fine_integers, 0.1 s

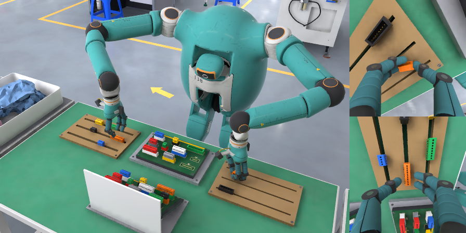R 474 -259 60, -5 0 -100, -100 0 5, 26, tips 0 -22 145, 12 21 146, -12 21 147. L 451 235 30, -4 3 -100, -71 -70 1, 18, tips 0 18 144, 12 -10 143, -12 -24 147. Base. Camera 1302 400 880, -73 -35 -58, -44 90 2
47369,-25919,5982,21954,-21996,-498,2552,0,-2168,14492,1152,2114,14617,-1151,2074,14675,45108,23469,3006,-28892,12023,828,1811,0,1830,14413,1151,-974,14257,-1152,-2409,14677,0,0,0

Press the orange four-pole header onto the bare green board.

47371,-25899,5956,21955,-21996,-499,2555,0,-2179,14490,1151,2126,14612,-1151,2063,14680,45109,23468,3906,-28896,12024,820,311,0,629,13949,1151,-991,14237,-1152,-707,14154,3,0,0
